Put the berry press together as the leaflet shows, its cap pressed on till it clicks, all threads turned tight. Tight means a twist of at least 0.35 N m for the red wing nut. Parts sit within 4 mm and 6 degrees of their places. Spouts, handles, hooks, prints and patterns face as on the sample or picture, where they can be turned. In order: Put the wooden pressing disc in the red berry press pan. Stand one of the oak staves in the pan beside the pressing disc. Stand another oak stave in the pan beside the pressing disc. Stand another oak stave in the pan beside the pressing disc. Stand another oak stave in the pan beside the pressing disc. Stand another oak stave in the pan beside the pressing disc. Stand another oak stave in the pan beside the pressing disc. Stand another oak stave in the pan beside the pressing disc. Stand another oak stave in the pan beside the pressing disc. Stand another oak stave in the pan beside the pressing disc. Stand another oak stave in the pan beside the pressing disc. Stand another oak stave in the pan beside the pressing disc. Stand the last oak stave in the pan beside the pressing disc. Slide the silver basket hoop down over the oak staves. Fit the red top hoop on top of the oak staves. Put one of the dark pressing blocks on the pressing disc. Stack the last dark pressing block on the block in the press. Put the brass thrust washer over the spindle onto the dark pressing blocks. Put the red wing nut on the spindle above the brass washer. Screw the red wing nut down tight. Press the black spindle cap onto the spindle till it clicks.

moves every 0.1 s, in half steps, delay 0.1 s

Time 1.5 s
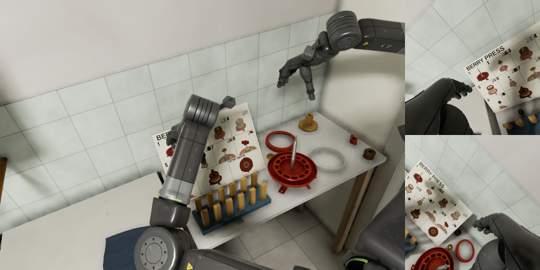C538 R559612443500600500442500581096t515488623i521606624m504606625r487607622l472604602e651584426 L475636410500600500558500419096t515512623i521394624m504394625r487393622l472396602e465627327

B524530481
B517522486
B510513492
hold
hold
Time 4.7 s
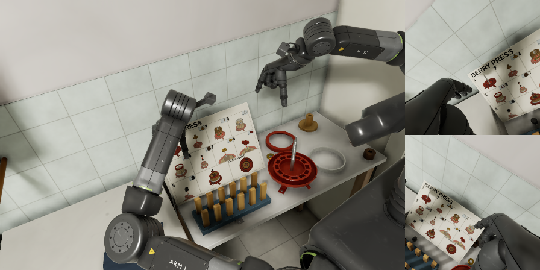C538 R539615438478596481446504584072t515488623i515605624m506544575r490540566l479539560e640590428 L467636416500600500554500416096t515512623i521394624m504394625r487393622l472396602e453627333

R431496457451506546500e488548521
R430488459446508548500e489550519
R432480460438512552500e489558519
R437468463429514552500e491564518
R447458471420514553500e494566515
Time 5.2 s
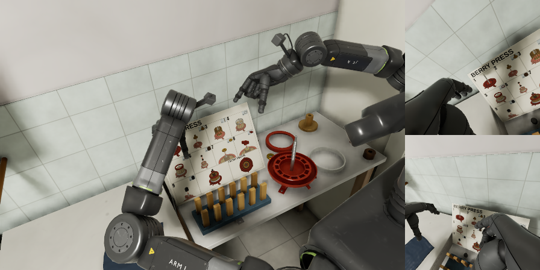C538 R520611427441561447448522582072t515488623i515605624m506544575r490540566l479539560e637604433 L467636416500600500554500416096t515512623i521394624m504394625r487393622l472396602e453627333

R454448485411516554500e495570513 Le500500500
R467442503405516554500e496574509
R481436523398516556500e498578506
R498438546394518556500e504584501
R516446572389516557500e506588496
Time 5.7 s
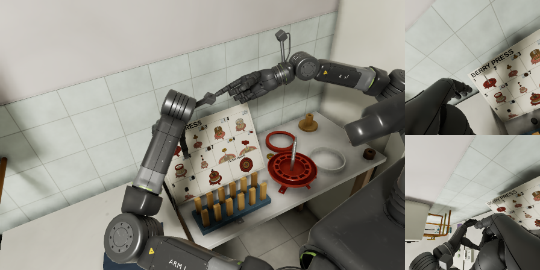C538 R511594428423477441439555558072t515488623i515605624m506544575r490540566l479539560e636622435 L467636416500600500554500416096t515512623i521394624m504394625r487393622l472396602e453627333

R535454594381514560500e508588490
R558464620371514565500e512586485
R578482638363510570500e513582482
R597502652355504578500e512578479
R609528658355500585500e511570476
